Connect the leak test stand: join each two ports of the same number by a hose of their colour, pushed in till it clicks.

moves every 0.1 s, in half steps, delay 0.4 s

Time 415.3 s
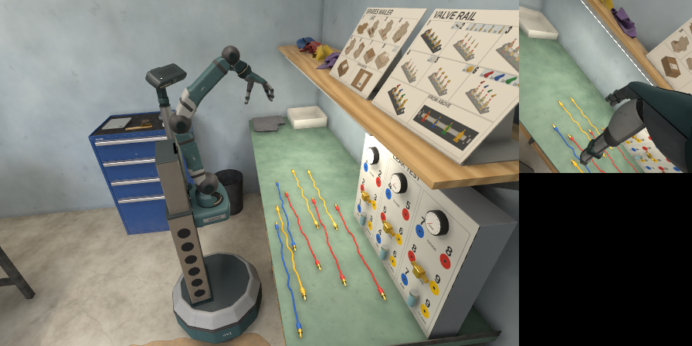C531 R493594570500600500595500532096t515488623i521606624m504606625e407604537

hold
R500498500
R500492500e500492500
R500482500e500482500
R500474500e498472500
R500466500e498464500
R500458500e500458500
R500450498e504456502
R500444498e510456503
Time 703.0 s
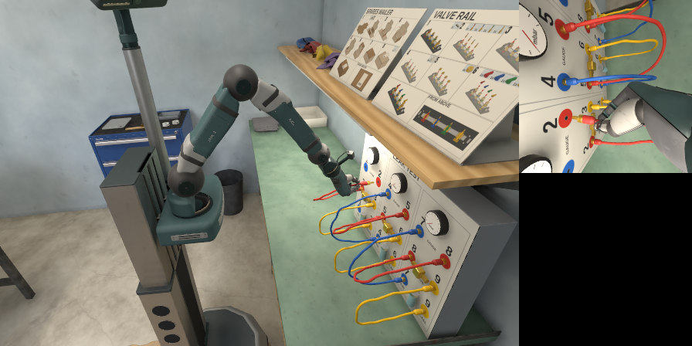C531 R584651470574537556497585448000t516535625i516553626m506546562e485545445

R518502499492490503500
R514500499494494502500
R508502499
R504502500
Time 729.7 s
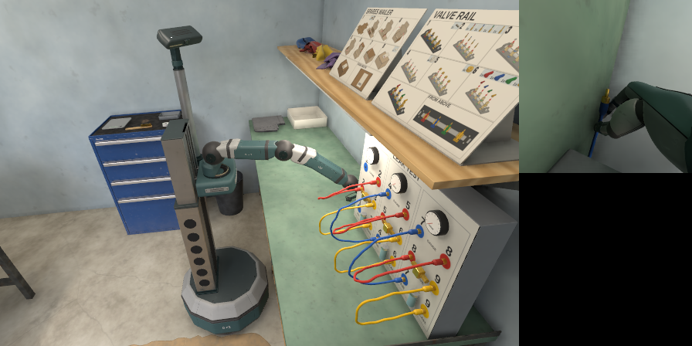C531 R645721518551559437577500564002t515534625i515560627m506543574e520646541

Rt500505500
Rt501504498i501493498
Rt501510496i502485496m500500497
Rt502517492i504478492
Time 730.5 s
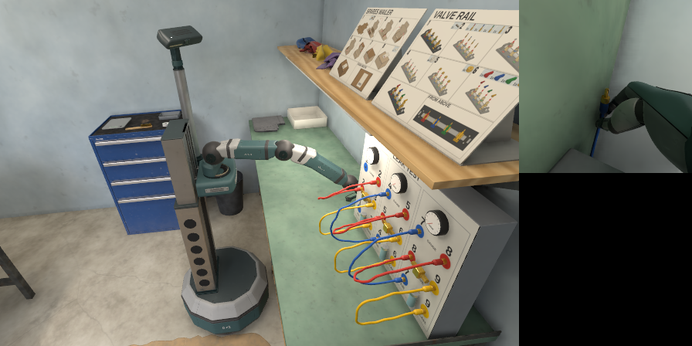C531 R645721518552558437577500563000t515541625i515560626m506544573e520646541

R498504502m500500497
R499500510m500500497
R495496520500498502500m500500497
R493490543500494502500m500500497
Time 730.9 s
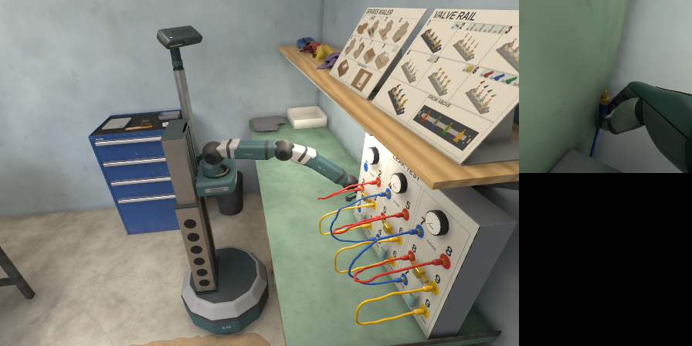C531 R645721518552558437577500563000t515541625i516559626m506544569e520646541

R486488561500492500500t501517493i502482493m500500497
R475490576500490500500t500511496i501487496
R464496581500490500500t500510497i501489497m500501498
R454496582502490502500
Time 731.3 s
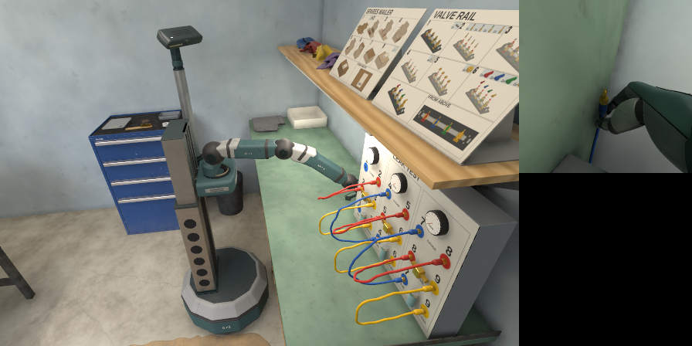C531 R644721520552559438577500564000t516541625i517559626m506544566e520644541

R445498578504492504500
R441498574507494508500t501513496i502487496
R437498571509494511500t501515495i502485495
R435496567511496513500t502516494i503483494
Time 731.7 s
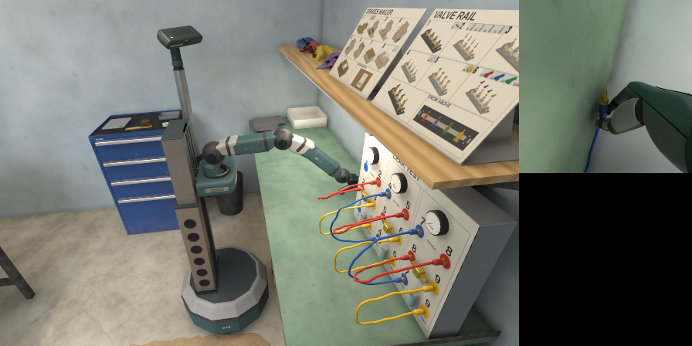C531 R640719534556559441572500569000t515540625i516559626m506544563e519635547

R432496565511498511500t502518493i503481493
R430498561511498511500t502520492i504479492
R428498561511498511500t502518493i504481493
R428498561511498513500t502520492i504479492
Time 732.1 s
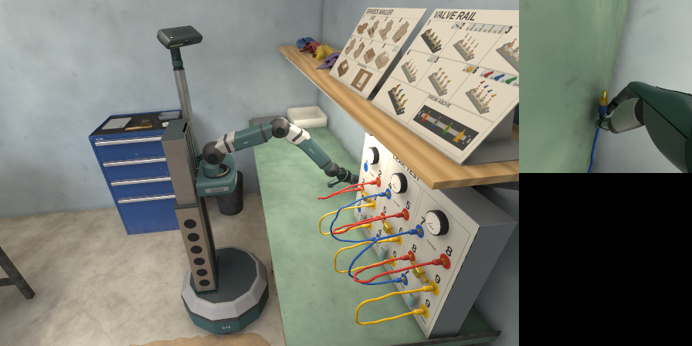C531 R626719551556565448568500573000t515541625i515559626m506545562e516622553

R428498559511498513500t501521491i502479491
R426498557509498513500
R426498555509498511500t499518493i499482493
R426498557511498511500t499520492i499480492
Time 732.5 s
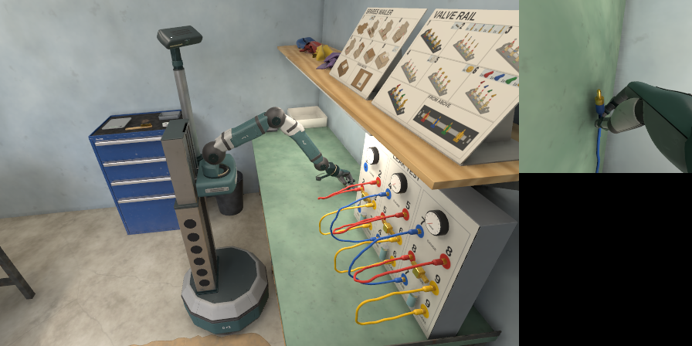C531 R612719564551572454567499574000t517541625i518559627m506545562e512612559

R424498558511498513500t500521492i501479491
R424498556511498513500
R424498556511498511500
R424498556511498511500t498519493i497480492
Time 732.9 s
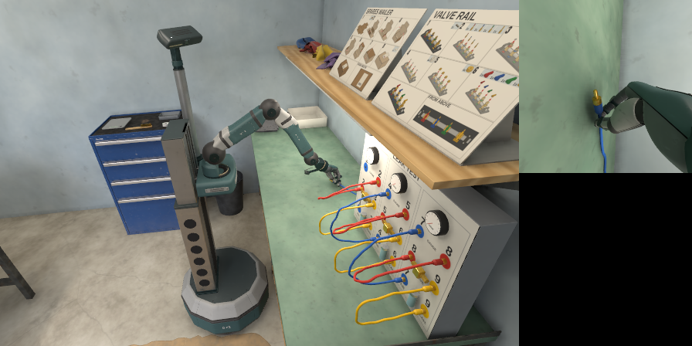C531 R596719576546579460566500575000t516541625i518559626m506545562e506604564

R424498556509498513500t497520491i496479491
R424498556509498513500
R424498556511498513500t501520492
R422500556511500513500t500518493i500480492
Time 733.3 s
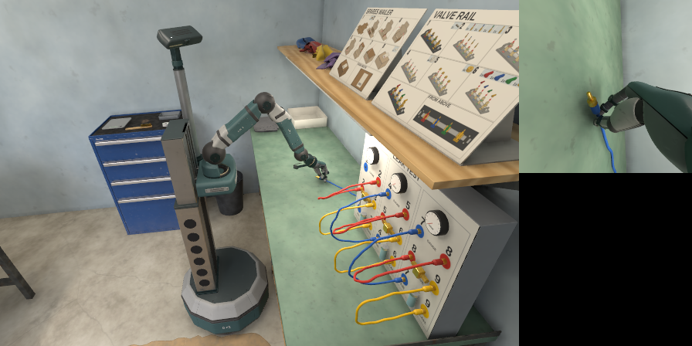C531 R582719586540585466565500576000t520541625i524559627m506545562e500597568

R422500556511500513500t499520492i499479491
R422498556511498511500t500520492
R422500556509498511500
R422500556509498513500
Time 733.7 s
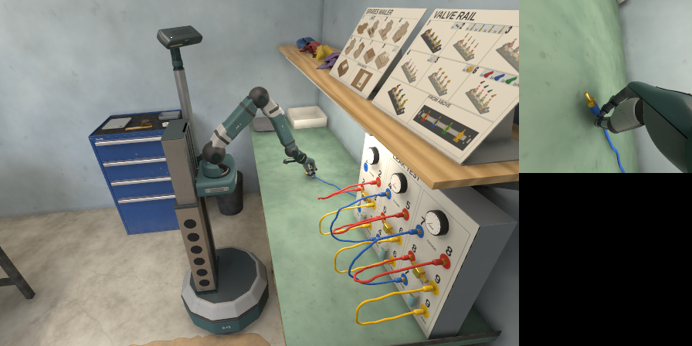C531 R564718599532591473564500577000t518541625i520559627m506545562e494592573

R422500556509498513500
R422498556511498513500
R420500556511498513500
R420500556511498513500
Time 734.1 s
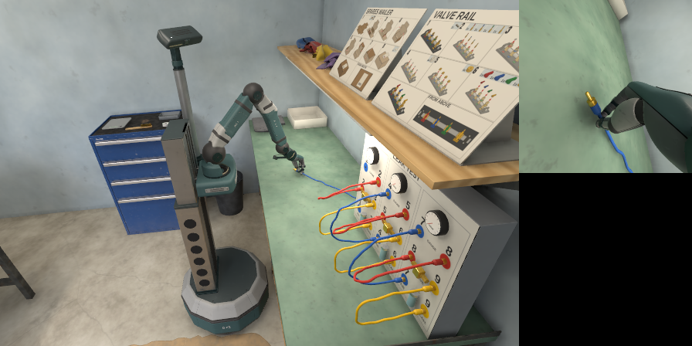C531 R548718610525595480563500577000t514542625i515560626m506545562e488588578

R422500556509498511500
R422504554509496511500
R426506553507494510500t503520492
R433508547505492508500
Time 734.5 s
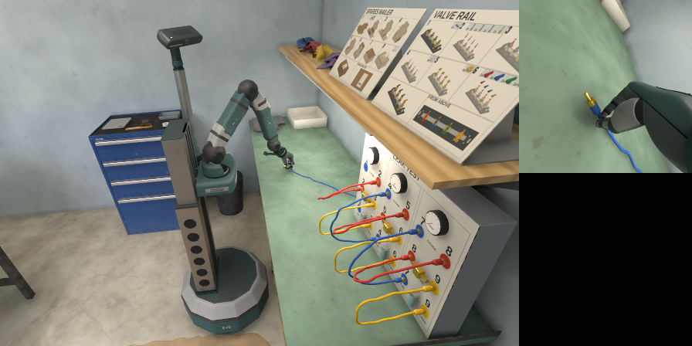C531 R532718621517598487563500578000t514542625i515560626m506545562e481585583

R445508538504490504500
R462506527
R475504518502496502500t502517494i503481493
R487502509500498502500t502515495i503482494
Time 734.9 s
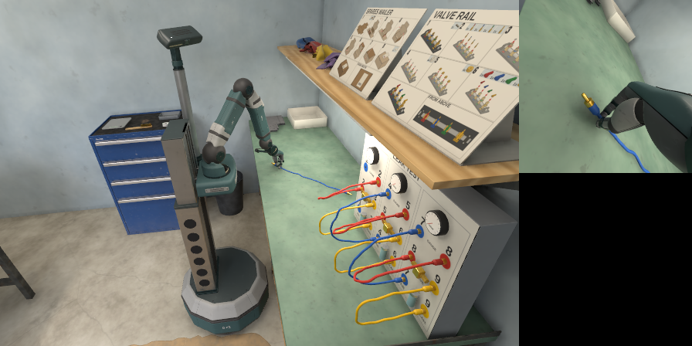C531 R517719632510599492560500580000t514542625i515560626m506545562e475584588

Rt502513495i503484494
Rt502515494i503482493
Rt503516494i504480493
Rt503518493i504478492
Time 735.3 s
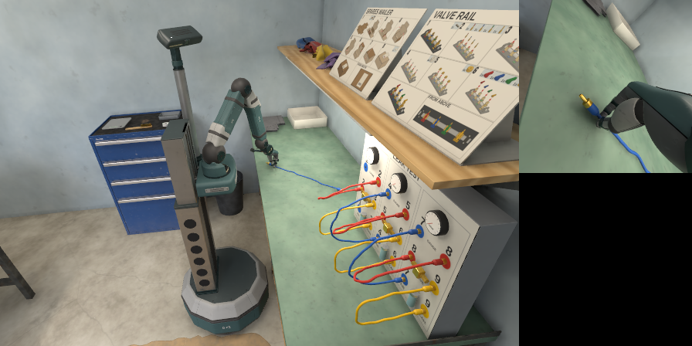C531 R510720636509599494557500582000t514542625i515560626m506545562e473585592

Rt503519492
Ri502478491
hold
Rt502516494i503481493m500500501
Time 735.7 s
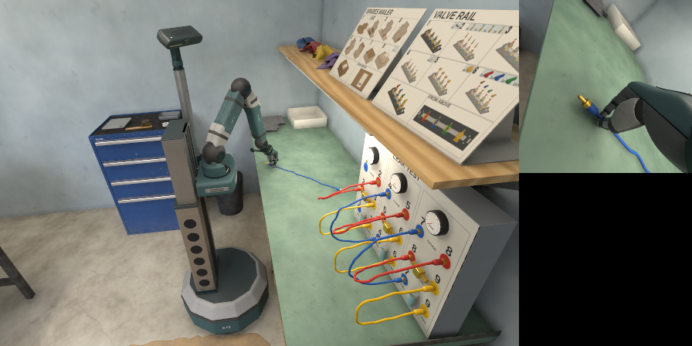C531 R510720637509599494556500583000t514542624i516560626m506545562e472584592

Rt502501498i502493497m500500504
Rt501485500i500508499m500499509
Rt501479500i500513499m500499507
Rt501479500i499515499
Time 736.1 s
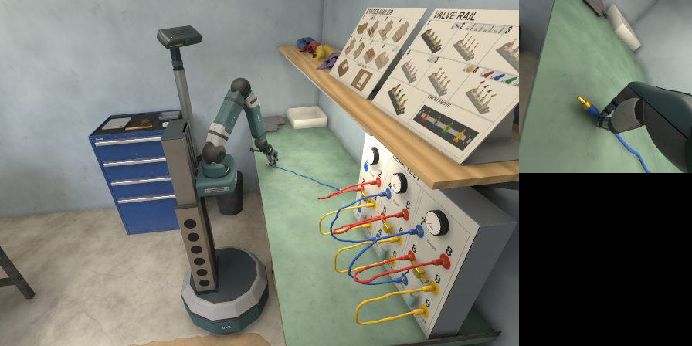C531 R509720637509599494556500583000t514542624i515560626m506545562e472584592

Rt500487500i499512500m500500502
Rt500495500i499505500m500500502
Rt500501500i500499500m500500503
Ri500497500m500500503
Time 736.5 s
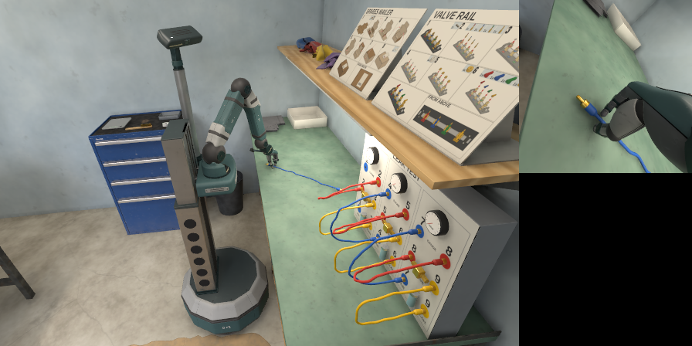C531 R509720637509599494556500583008t515531624i516565625m507544570e472585592

Rt500507499i501496499m500500501
Rt501513498i502490499m500500497
Rt501519496i502485497
R502486498t499495501i499502501m500500501
R506464494500502500500t499489502
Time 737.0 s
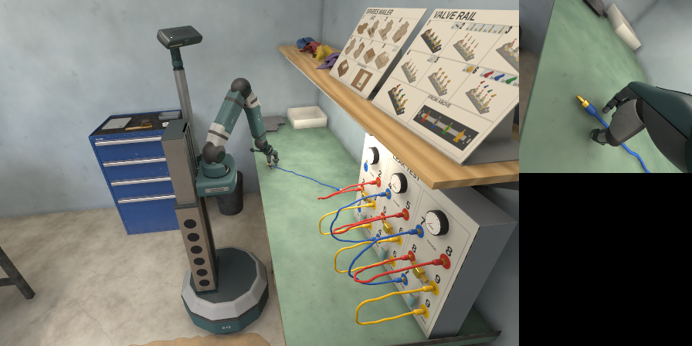C531 R509720637509599494556500583023t515520624i515574625m507544574e472585592

R523444478500504496500
R549436454497506490500
R574444435495508486500
R585462422493508484500
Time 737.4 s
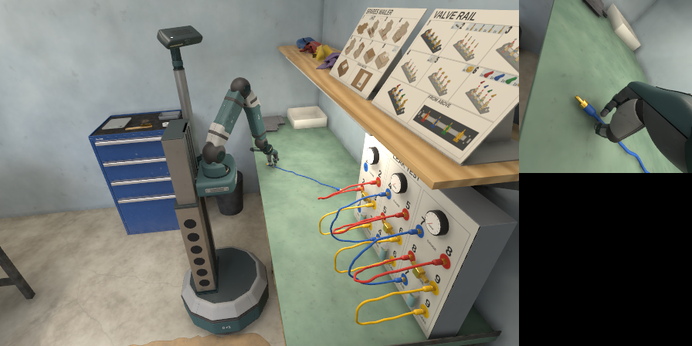C531 R510719637509599494557500582010t515530623i516566624m507543572e472584592

R590478415491510485500
R592486411491510485500
R592486407489510483500
R587486402489510483500
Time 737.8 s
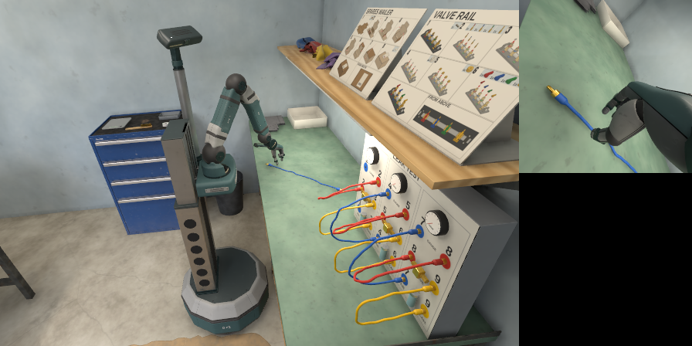C531 R521707627515598492560497580022t515521624i515572625m507544574e468577581

R579486396487510483500
R568486389487510485500
R568486389485510485500
R577486396485508485500
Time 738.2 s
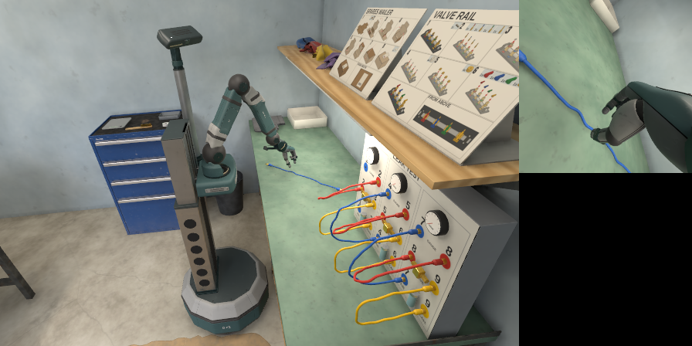C531 R539704609525596484565496576022t515521624i515572625m507544574e472576573

R590490409483506487500
R601494421483504487500
R607504430483500487500
R608514438483498487500
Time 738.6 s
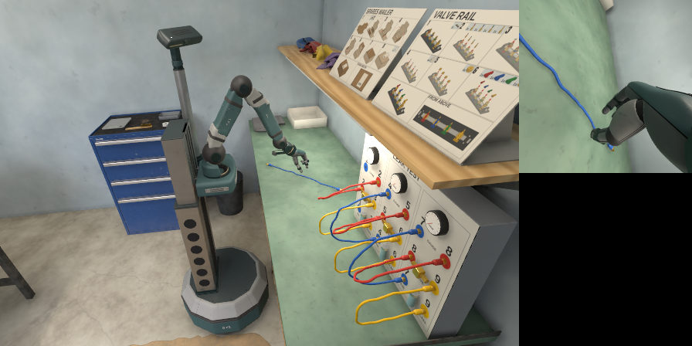C531 R553700588533591474570496572022t515521624i515572625m507544574e475576566

R593530449483498489500
R570544465487498493500
R543548479492498495500
R519538491
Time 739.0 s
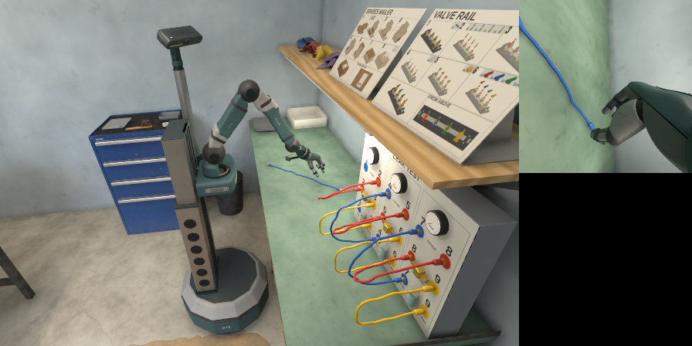C531 R574700573540584463570498571022t515521624i515572625m507544574e484580561

R506524496
hold
hold
hold
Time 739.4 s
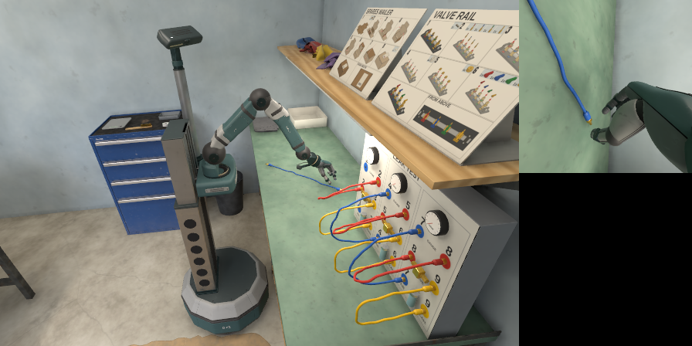C531 R586708566544579457569500572022t515521624i515572625m507544574e495590559

R505506508t500506500i500495500
R509512515500498500500
R514524521500496500500t500506500i500495500
R514532521t500505500i500495500
R509540515500498500500t500505500i500495500
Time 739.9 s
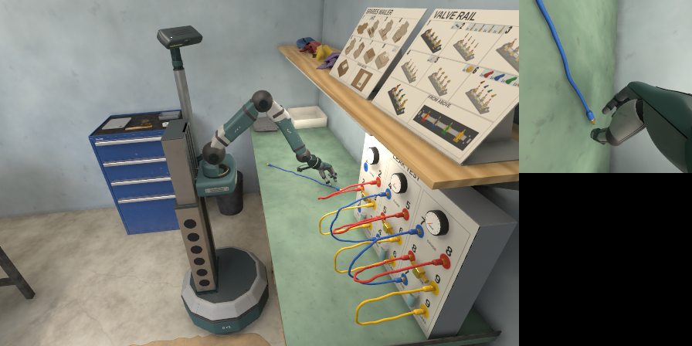C531 R587710566544579457569500572022t515521624i515572625m507544574e498592559

R505540510t500504500i500495500
R502530504t500504500i500494500
R500520502t500504500i501494500
Rt500505500i501494500
